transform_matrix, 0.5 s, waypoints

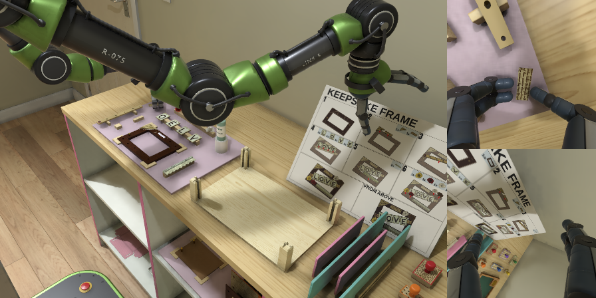R 721 -590 327, 61 -35 -71, 61 -36 71, 126, tips 0 -75 146, 12 74 147, -12 74 147. L 641 248 11, 0 0 -100, 50 87 0, 23, tips 0 21 129, 12 -19 131, -12 -20 131. Base. Camera -78 -876 769, 56 58 -60, 73 -69 1
right matrix: 0.502 0.613 0.610 0.721 0.865 -0.355 -0.354 -0.590 0.000 0.706 -0.708 0.327; gripper: 0.126; thumb: 0.000 -0.075 0.146; index: 0.012 0.074 0.147; middle: -0.012 0.074 0.147
left matrix: -0.867 0.498 0.005 0.641 0.498 0.867 0.000 0.248 -0.004 0.002 -1.000 0.011; gripper: 0.023; thumb: 0.000 0.021 0.129; index: 0.012 -0.019 0.131; middle: -0.012 -0.020 0.131
base: 0.000 0.000 0.000

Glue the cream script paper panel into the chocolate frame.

right matrix: 0.502 0.613 0.611 0.721 0.865 -0.356 -0.354 -0.590 0.000 0.706 -0.709 0.327
left matrix: -0.867 0.498 0.004 0.640 0.498 0.867 -0.002 0.248 -0.004 0.001 -1.000 0.011; gripper: 0.006; thumb: 0.000 0.012 0.129; index: 0.012 -0.010 0.131; middle: -0.012 -0.010 0.131
